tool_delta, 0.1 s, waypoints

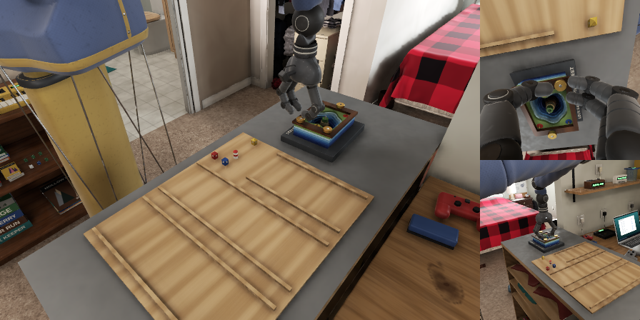R 159 473 794, 1 100 1, -56 0 83, 22, tips 0 -23 158, 15 22 159, -15 22 160. Camera 1438, -2 63 78, 100 4 0

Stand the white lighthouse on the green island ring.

R556512488500500500499t500500500i500500501m500500501
